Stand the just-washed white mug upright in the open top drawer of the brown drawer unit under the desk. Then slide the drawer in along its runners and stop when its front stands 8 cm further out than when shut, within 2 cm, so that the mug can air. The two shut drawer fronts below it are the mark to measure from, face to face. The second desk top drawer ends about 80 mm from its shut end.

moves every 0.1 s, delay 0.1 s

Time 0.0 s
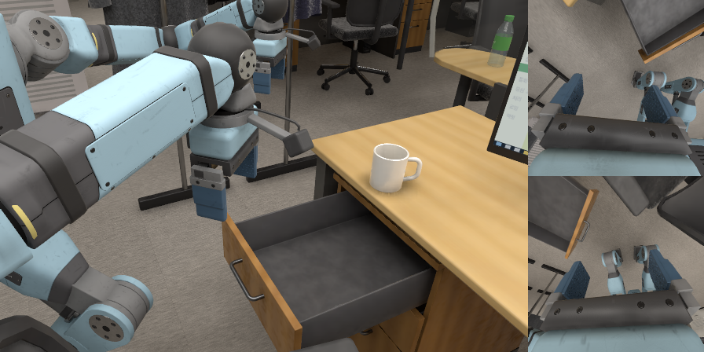C533 R485584366500600500465500406094e424554288 L502594493500600500465500406094e433587555

hold
L504501498e503500498
L509502495500499500500e507498496
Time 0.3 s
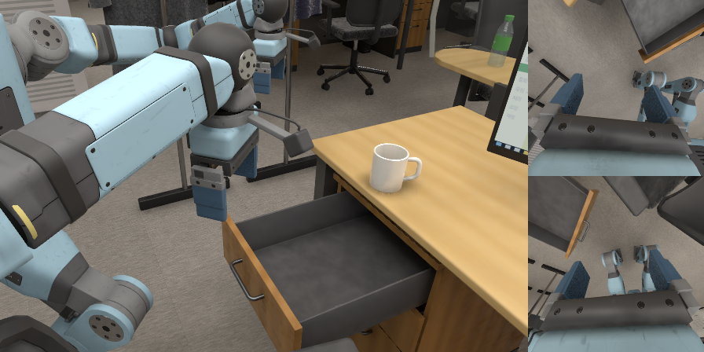C533 R485584366500600500465500406094e424554288 L502594493500600500465500406094e433587555

L517505492500497500500e513499492
L527508489500495500500e520502486
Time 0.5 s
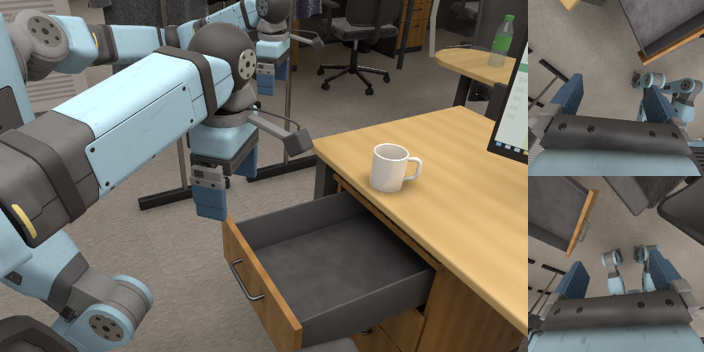C533 R485584366500600500465500406094e424554288 L506595491500600500467500405094e437586553

L535510486500494500500e526501481
L540511482500493500500e529498478
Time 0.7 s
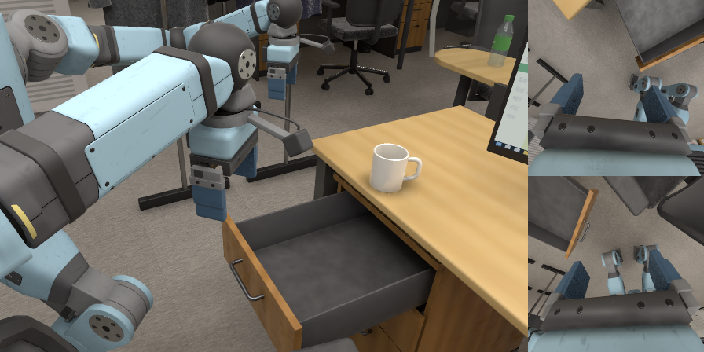C533 R485584366500600500465500406094e424554288 L513597488499600500472500404094e443587549

L543512480500493499500e530495476
L544512480500493499500e530493474
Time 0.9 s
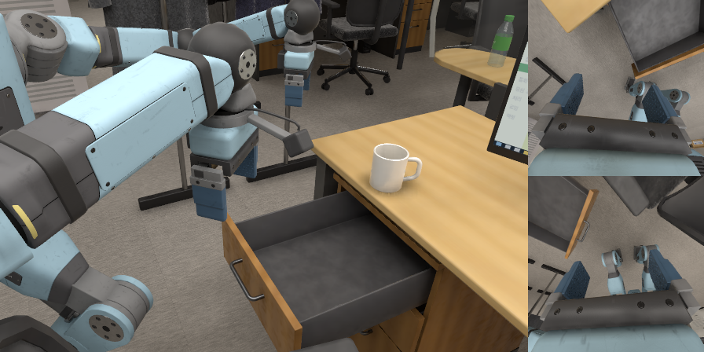C533 R485584366500600500465500406094e424554288 L523600484499600500477500403094e450586543

L545512481500493499500e529500470
L545513481500493499500e529504466
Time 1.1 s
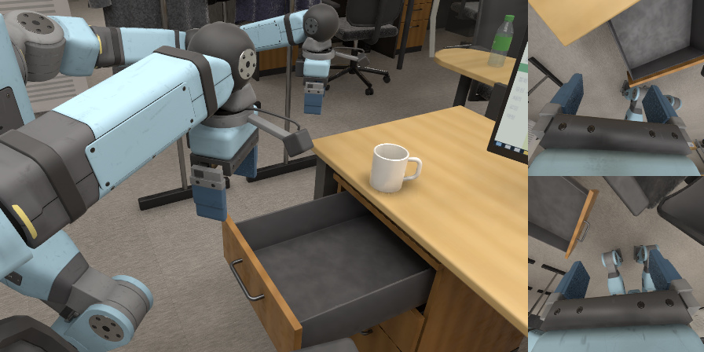C533 R485584366500600500465500406094e424554288 L530602480500600500481500402094e453585540

L545514481500493499500
L545513481500492499500
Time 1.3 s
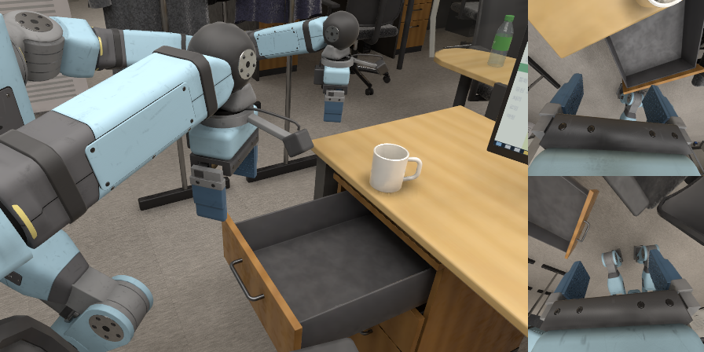C533 R485584366500600500465500406094e424554288 L540605476500600500487500401094e459586532

L544512481500492500500
L543513481500493500500
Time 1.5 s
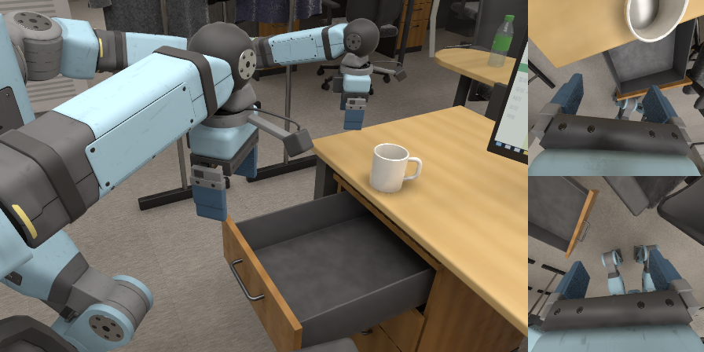C533 R485584366500600500465500406094e424554288 L553608471499600500494500400094e469587518

L540512482500494499500
L536511484500494499500
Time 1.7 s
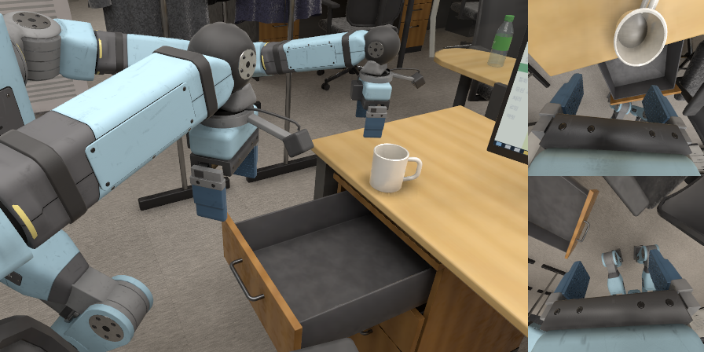C533 R485584366500600500465500406094e424554288 L560610468499600500498500400094e471587513

L529509487500495499500
L520506491500497499500
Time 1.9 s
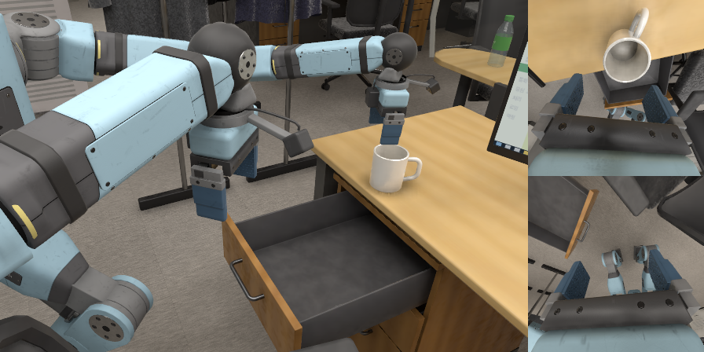C533 R485584366500600500465500406094e424554288 L567612464499600500502500400094e476585504

L511503496500498499500
hold
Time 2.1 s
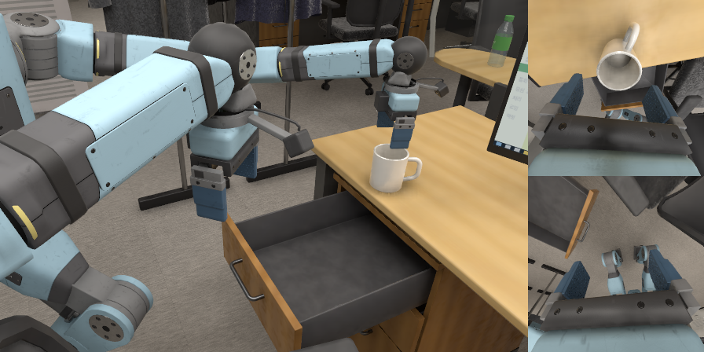C533 R485584366500600500465500406094e424554288 L571613463499600500504500400094e478584497

hold
L500501500
hold
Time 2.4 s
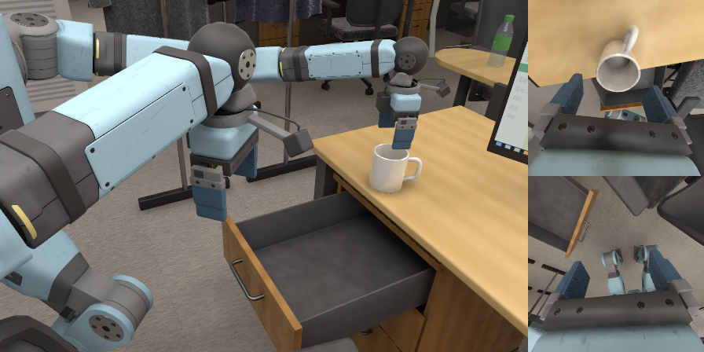C533 R485584366500600500465500406094e424554288 L571613463500600500505500400094e479584496

L500502499
L501507499
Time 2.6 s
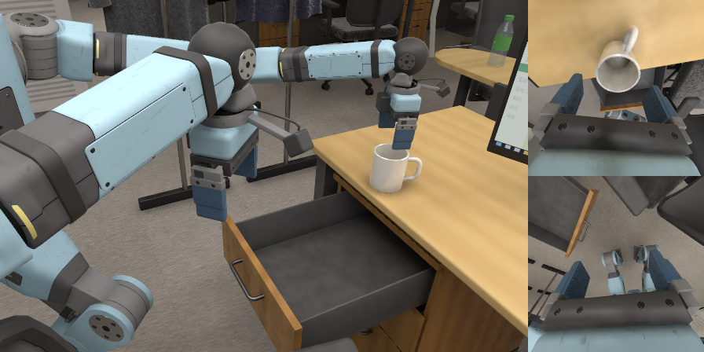C533 R485584366500600500465500406094e424554288 L571614462500600500505500400094e479584496

L501514498
L501523498
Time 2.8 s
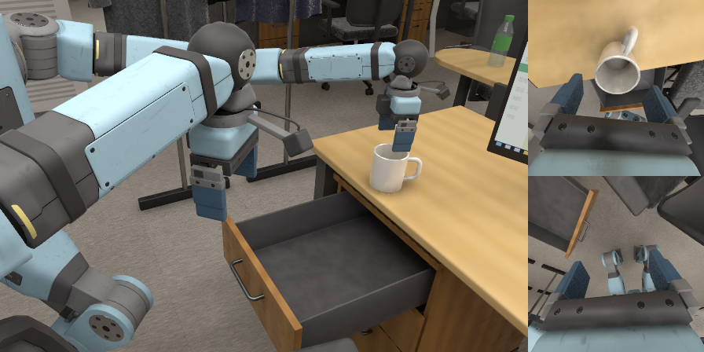C533 R485584366500600500465500406094e424554288 L572616462500600500505500400094e479584496

L501529498
L501532499
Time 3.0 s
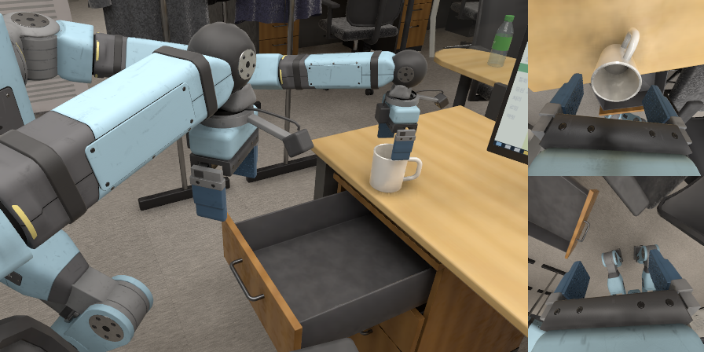C533 R485584366500600500465500406094e424554288 L572623462500600500505500400094e478588495

L500531500
L500524500
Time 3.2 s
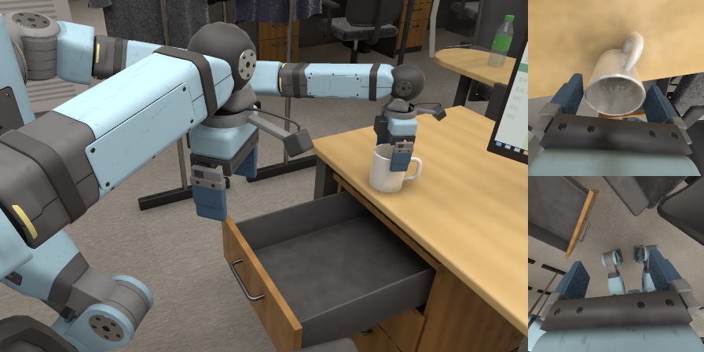C533 R485584366500600500465500406094e424554288 L572630462500600500505500400094e477591494

L500516499e499503500
L499507499
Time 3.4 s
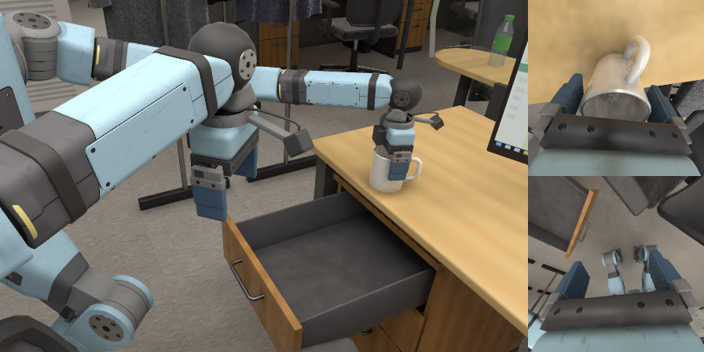C533 R485584366500600500465500406094e424554288 L572634461500600500505500400094e477591494

hold
L500500500
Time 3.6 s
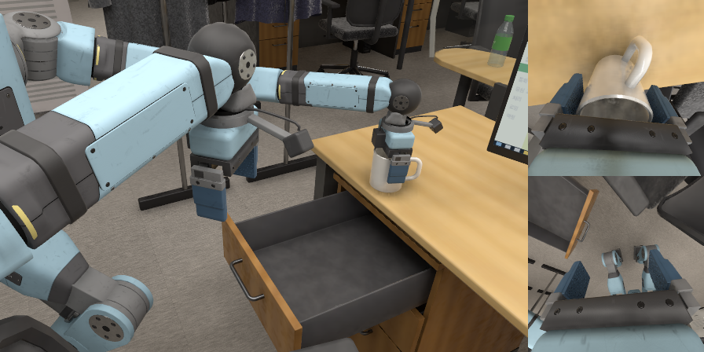C533 R485584366500600500465500406094e424554288 L572635461500600500505500400094e477591494

L500500500500500500460
L500500500500500500460
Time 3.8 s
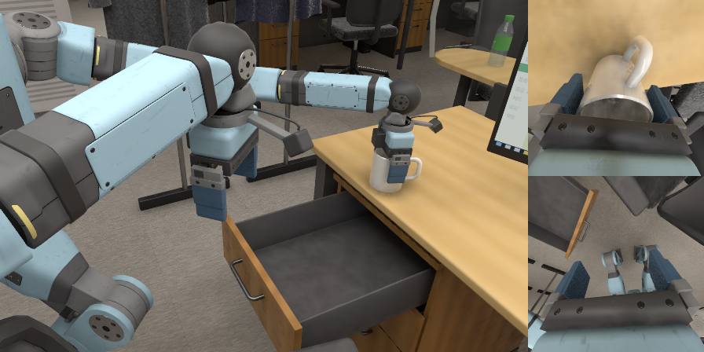C533 R485584366500600500465500406094e424554288 L572635461500600500505500400094e477592494

L500500501500500500460
L500500500500500500460
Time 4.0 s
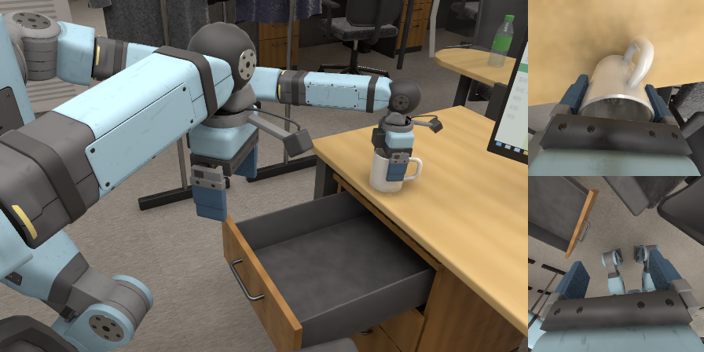C533 R485584366500600500465500406094e424554288 L572635461500600500505500400080e477592494

L500500500500500500490
L500500500500500500490
L500500500500500500490
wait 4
L500493500
L499485499
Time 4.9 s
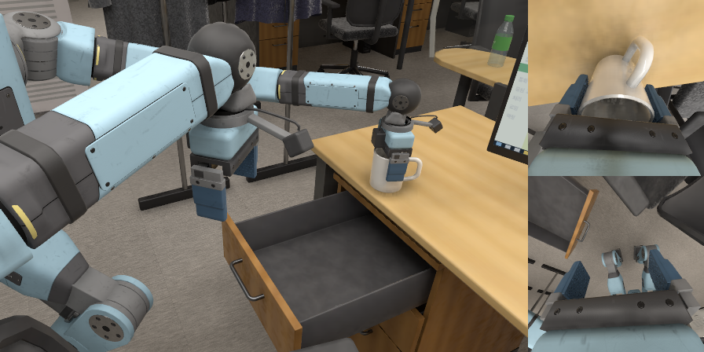C533 R485584366500600500465500406094e424554288 L572634461500600500505500400080e477591494

L493475496500499500500
L486471492500498500500
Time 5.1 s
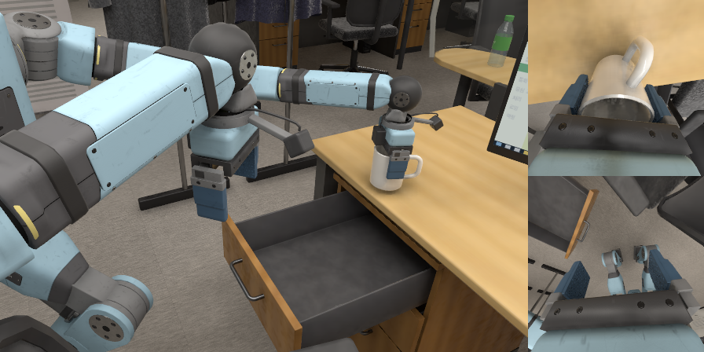C533 R485584366500600500465500406094e424554288 L572632461500600500505500400080e477591495

L476479486500497500500
L466490480500495500500
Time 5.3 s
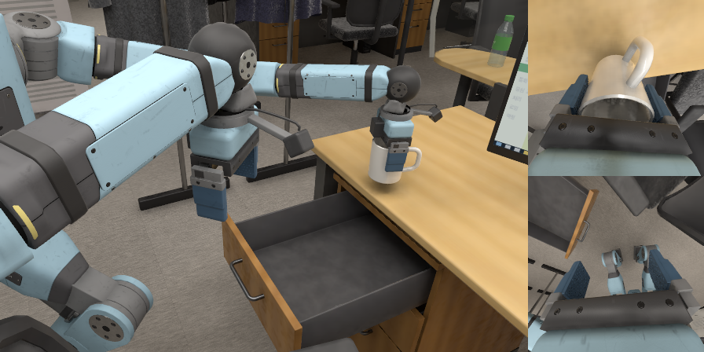C533 R485584366500600500465500406094e424554288 L569626460500600500506500400080e477590498

L459497476500494500500
L456499474500493500500
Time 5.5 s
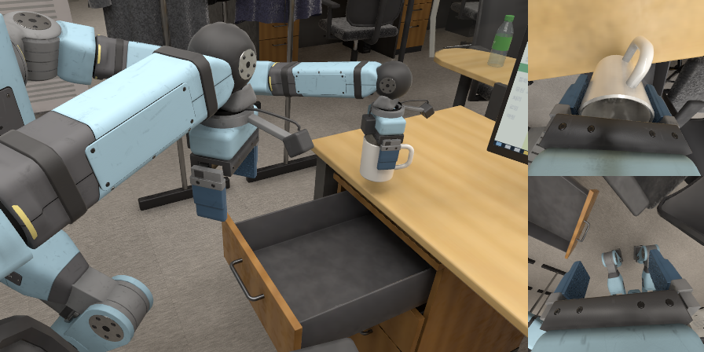C533 R485584366500600500465500406094e424554288 L559623454500600500511500401080e473595505

L456505473500493501500e488514515
L458513474500493501500e489515511
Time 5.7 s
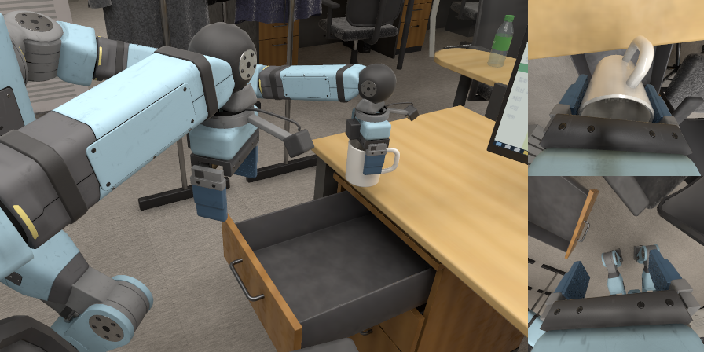C533 R485584366500600500465500406094e424554288 L549623448501600500517500401080e470598508

L464524478500493501500e489518508
L471533481499493501500e489520505
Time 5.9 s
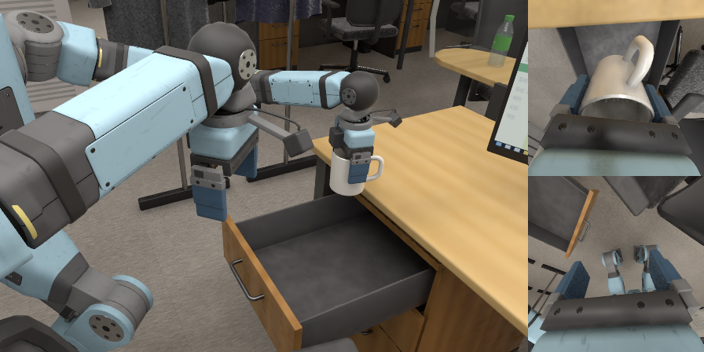C533 R485584366500600500465500406094e424554288 L542626444500600501521501402080e469600509

L479539487499493500500
L487543493500495500500
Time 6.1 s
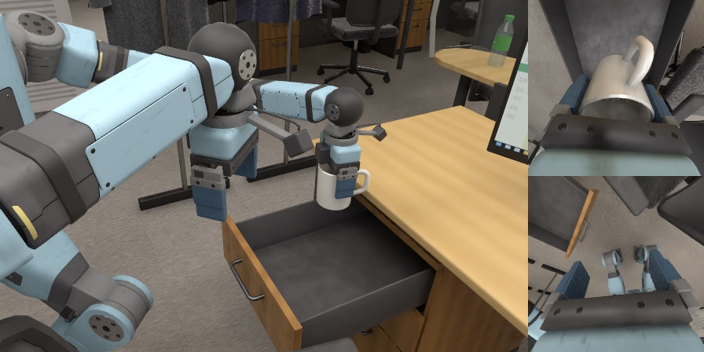C533 R485584366500600500465500406094e424554288 L534636439500600500527500404080e465606511

L494545497500496500500
L498546498500496500500
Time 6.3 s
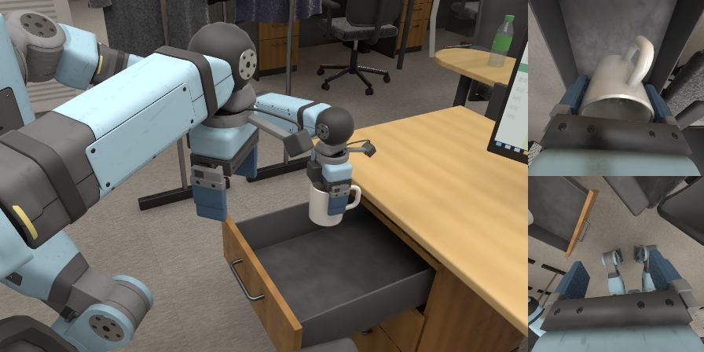C533 R485584366500600500465500406094e424554288 L532646438500600500531500405080e463611510

L500546499500496500500
L500545500500496500500
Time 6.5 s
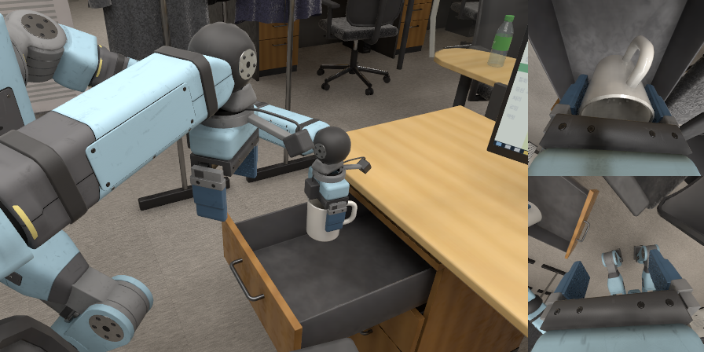C533 R485584366500600500465500406094e424554288 L532656438500600500534500406080e462615509

L500544500500497500500e494513493
L501544501500497499500e495512493
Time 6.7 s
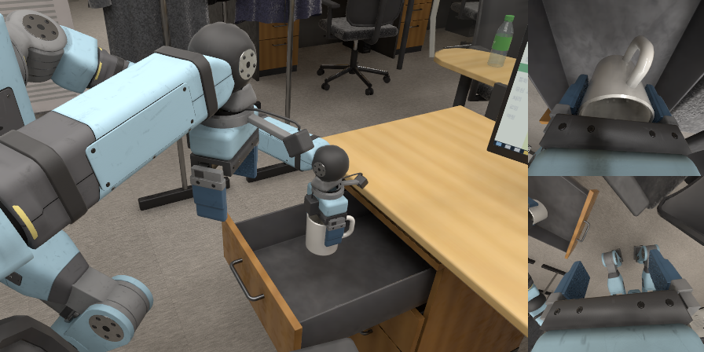C533 R485584366500600500465500406094e424554288 L532667437499600500536500407080e460618507

L500542502500497499500e495513492
L499538501500497500500e495513492
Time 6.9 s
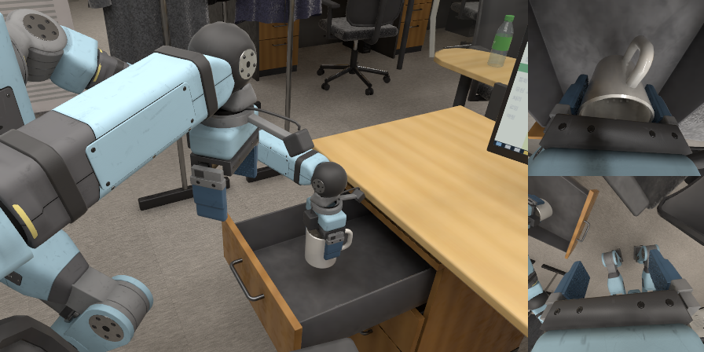C533 R485584366500600500465500406094e424554288 L532677438500600500539500408080e459621505

L500528501e497509493
L500517500500499500500
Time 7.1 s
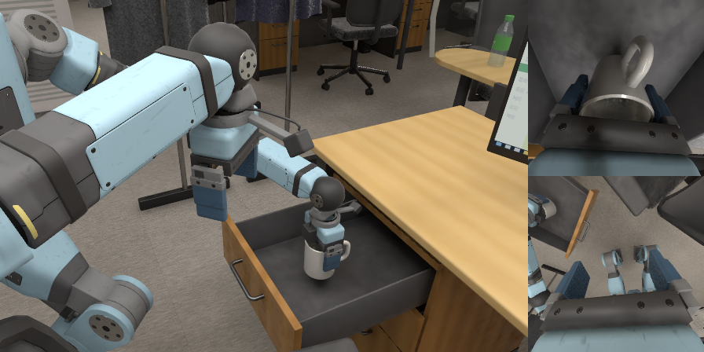C533 R485584366500600500465500406094e424554288 L532683438500600500540500408080e459622504

L499507500500499499500
hold
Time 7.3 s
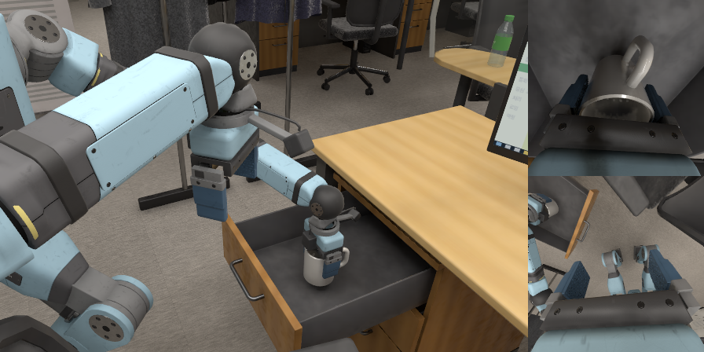C533 R485584366500600500465500406094e424554288 L532688438500600500541500409080e458624503

L500499500
hold
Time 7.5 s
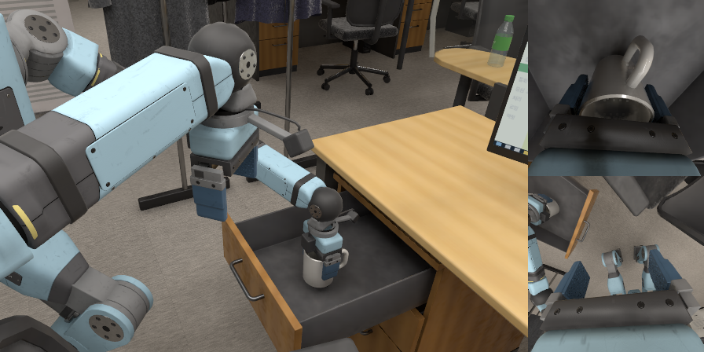C533 R485584366500600500465500406094e424554288 L532688438500600500541500409080e458624503

hold
L500501500
L500504500
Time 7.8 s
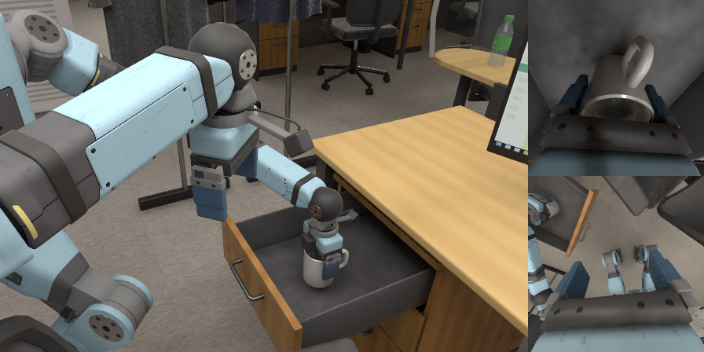C533 R485584366500600500465500406094e424554288 L532689438500600500541500409080e458624503

L500505500
L500504500
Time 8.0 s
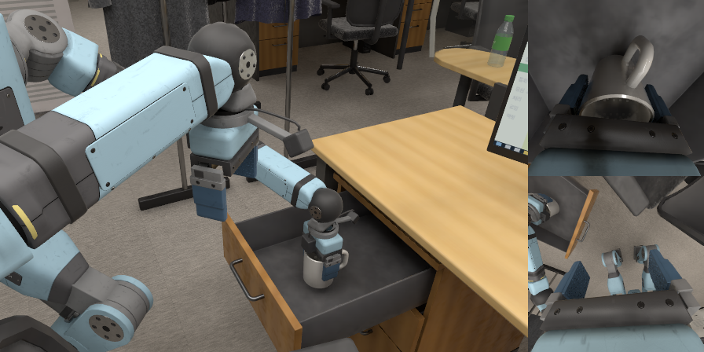C533 R485584366500600500465500406094e424554288 L532690438500600500541500409080e458624503

L500504500
L500504500
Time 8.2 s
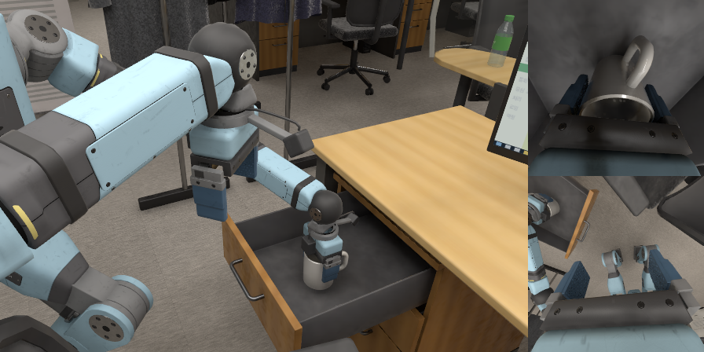C533 R485584366500600500465500406094e424554288 L532691438500600500541500409080e458625502

L500499500
hold
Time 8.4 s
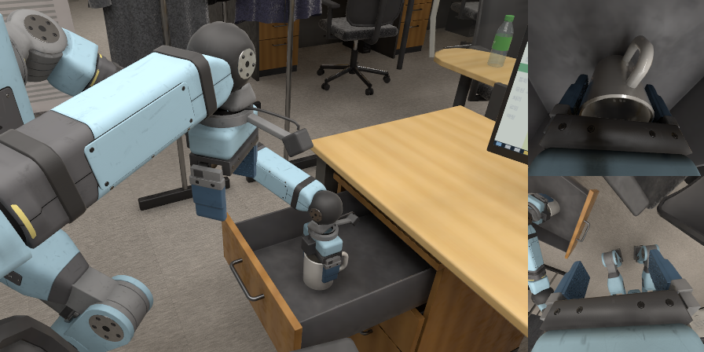C533 R485584366500600500465500406094e424554288 L532691438500600500541500409080e458625502

L500499500
hold
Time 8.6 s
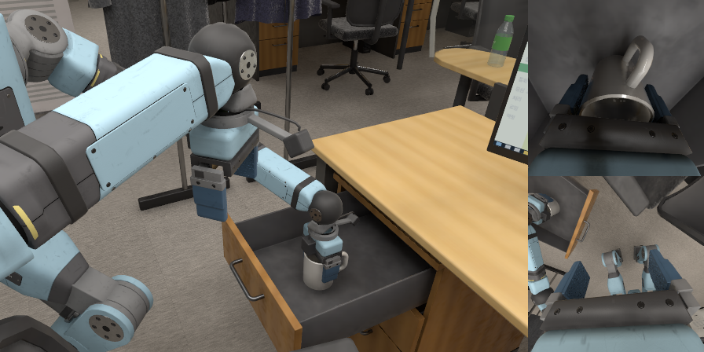C533 R485584366500600500465500406094e424554288 L532691438500600500541500409080e458625502

hold
hold
L500500500500500500514
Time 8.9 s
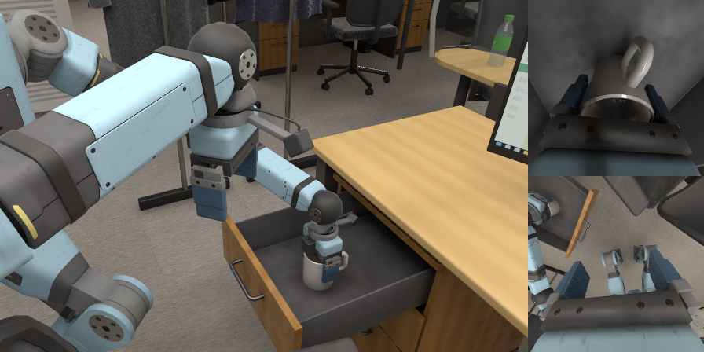C533 R485584366500600500465500406094e424554288 L532691438500600500541500409080e458625502

hold
hold
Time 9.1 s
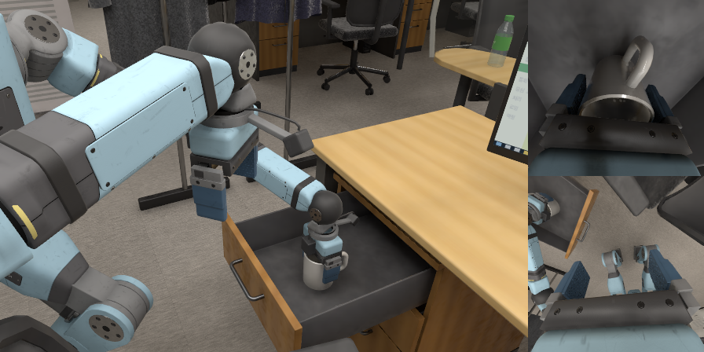C533 R485584366500600500465500406094e424554288 L532691438500600500541500409094e458625502

hold
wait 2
L500493500
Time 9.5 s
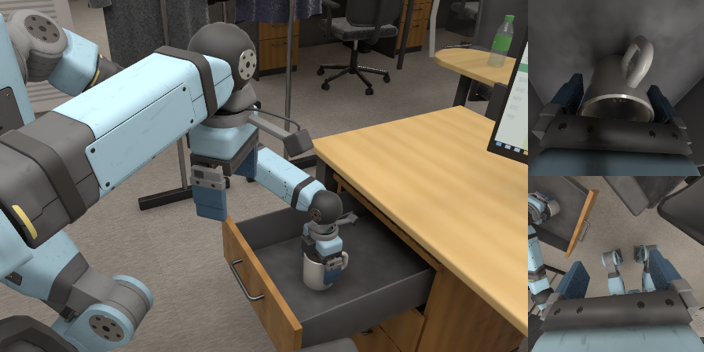C533 R485584366500600500465500406094e424554288 L532691438500600500541500409094e458625502

L500484500
L500472500
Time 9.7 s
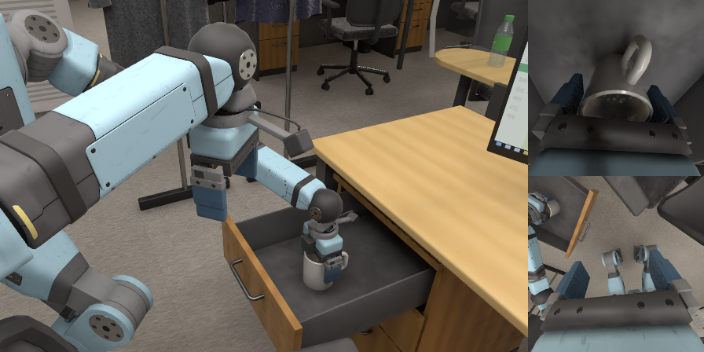C533 R485584366500600500465500406094e424554288 L532689438500600500541500409094e458624503

L500463501
L500456500
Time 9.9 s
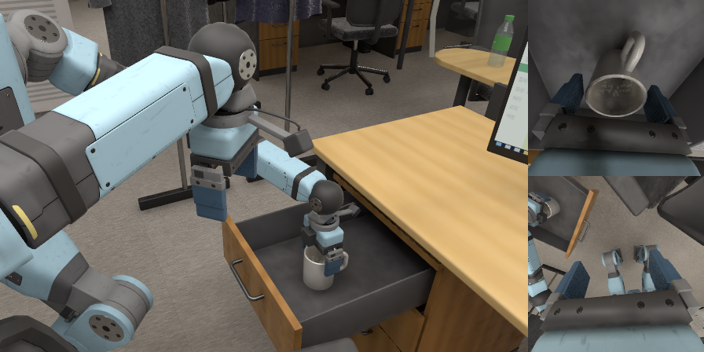C533 R485584366500600500465500406094e424554288 L532679438500600500541500409094e459621506

L497453498500500500490
L488457495502500498500e503486512
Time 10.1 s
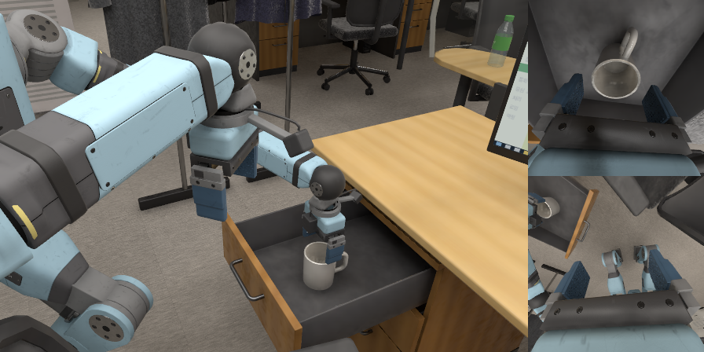C533 R485584366500600500465500406094e424554288 L531669438501600500541500409094e460618508

L479463490503500496473e500489513
L468474485503500494500
